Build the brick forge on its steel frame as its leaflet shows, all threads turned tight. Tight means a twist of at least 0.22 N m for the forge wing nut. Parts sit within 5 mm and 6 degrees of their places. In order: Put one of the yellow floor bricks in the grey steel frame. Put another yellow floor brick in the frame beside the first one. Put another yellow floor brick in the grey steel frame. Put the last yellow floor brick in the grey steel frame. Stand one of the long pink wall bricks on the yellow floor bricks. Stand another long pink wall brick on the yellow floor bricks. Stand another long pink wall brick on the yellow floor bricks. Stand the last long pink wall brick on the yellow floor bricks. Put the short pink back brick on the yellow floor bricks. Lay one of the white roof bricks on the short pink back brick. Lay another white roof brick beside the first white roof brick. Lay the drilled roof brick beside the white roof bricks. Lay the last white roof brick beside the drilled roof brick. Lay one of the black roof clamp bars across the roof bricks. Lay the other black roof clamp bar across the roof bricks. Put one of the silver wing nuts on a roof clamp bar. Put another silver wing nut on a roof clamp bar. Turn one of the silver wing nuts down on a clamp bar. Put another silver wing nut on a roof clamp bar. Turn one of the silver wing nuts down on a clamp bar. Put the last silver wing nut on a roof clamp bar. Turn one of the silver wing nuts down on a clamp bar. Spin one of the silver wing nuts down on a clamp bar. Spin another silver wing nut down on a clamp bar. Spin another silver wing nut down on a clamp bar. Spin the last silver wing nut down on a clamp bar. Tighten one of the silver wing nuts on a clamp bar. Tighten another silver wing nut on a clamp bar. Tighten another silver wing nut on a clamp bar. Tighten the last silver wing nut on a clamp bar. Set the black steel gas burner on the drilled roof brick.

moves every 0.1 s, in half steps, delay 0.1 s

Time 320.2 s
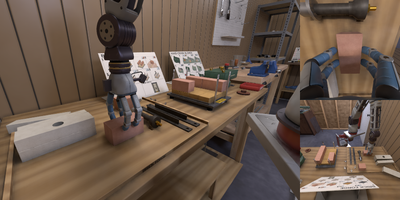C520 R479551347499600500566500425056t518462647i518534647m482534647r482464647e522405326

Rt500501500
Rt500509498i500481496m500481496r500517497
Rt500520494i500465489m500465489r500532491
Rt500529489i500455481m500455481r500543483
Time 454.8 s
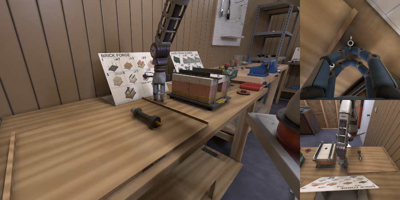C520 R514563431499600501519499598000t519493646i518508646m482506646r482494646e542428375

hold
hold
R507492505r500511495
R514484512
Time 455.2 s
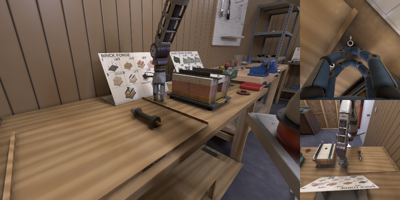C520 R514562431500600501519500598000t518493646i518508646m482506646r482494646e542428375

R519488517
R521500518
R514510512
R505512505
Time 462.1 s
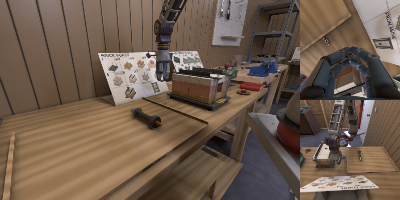C520 R521532444499600501469499595000t518494646i518507646m482507646r482493646e552416369

R547432532498420498500
R551454533500418500500
R550476530500420500500
R540490527500434498500
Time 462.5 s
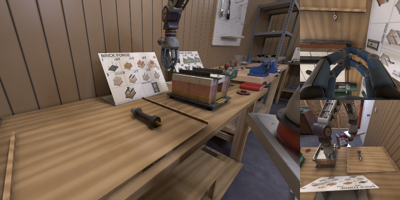C520 R532519451499600501420498560000t518495646i518506646m482504645r482496645e559414369

R527496519500454498500
R513500508500476500500
R504500503
hold
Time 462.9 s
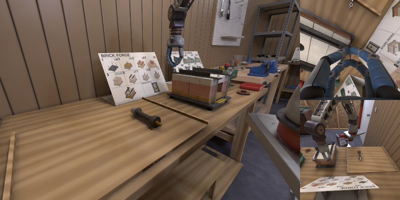C520 R536518454499600501406499535000t518494646i518507646m482504645r482495645e560415370

R500500500
R500500500502500498500i500462473m500467476
R498496498511500496500
R497492495521500493500
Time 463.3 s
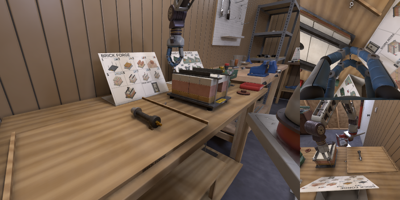C520 R536518454501600504406499535000t518494646i518507646m482504645r482495645e560413369

R499492494528500490500
R501496496532500487500
R499500496532500489500
R497502495526500490500
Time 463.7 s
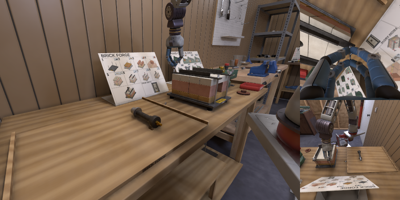C520 R536517454508596527406499535000t518494646i518507646m482504645r482495645e558407360

R498502498515500494500
hold
R500500500
hold
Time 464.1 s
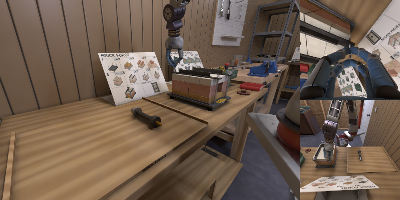C520 R536517454511594533406499535000t518494646i518507646m482504645r482495645e558405358

hold
R500502500
R498506500
R498508500500496498500
R500508500500492498500
R502508500500488500500
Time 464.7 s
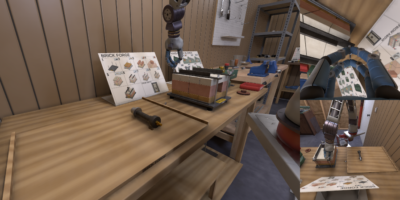C520 R536518454511594533405499533000t518494646i518507646m482504645r482495645e557406359

R502508498500484500500
R502508498500482500500
R502510500500482500500
R502508502500482500500
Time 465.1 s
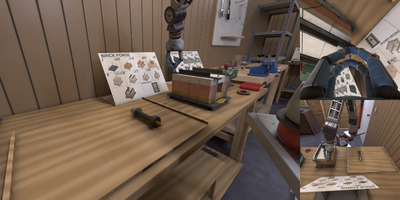C520 R536520453507594534402499521000t518494646i518507646m482504645r482495645e559405359

R500508500500486500500
R500506500500492500500
hold
hold
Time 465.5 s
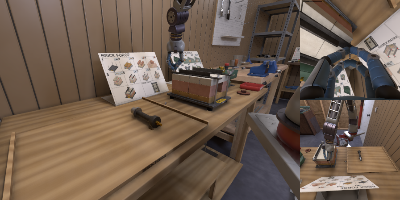C520 R536521454504594535401499512000t518494646i518507646m482504645r482495645e559405359

R500500500
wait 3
Rt500522487i500467478m500471481r500529481
Rt500510496i500485493m500487494r500513494
Rt500499500i500499500m500501500r500499500
Ri500501500m500501500r500498500
Rt500500499m500501499
Rt500500499i500500499m500501499r500499499
Rt500498500i500501500m500502500r500498500
Rt500494500i500506500m500506501r500494501
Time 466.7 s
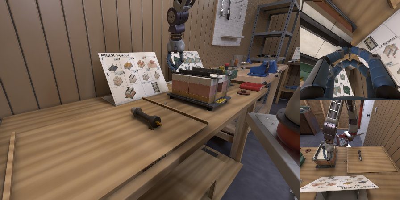C520 R536521454504594535401499513003t519491646i518510647m482508645r482492645e559405359

Rt500491500i500509500m500509501r500492501
Rt500494500i500507500r500493501
Ri500503500
hold
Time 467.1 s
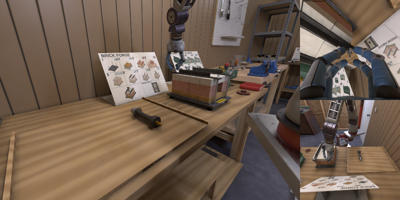C520 R536521454504594535401499513018t519483646i518517647m482516646r482484646e559405359

hold
R500500500494500501500
R500500502486500502500
R501498504475500504500
R501494504467500505500
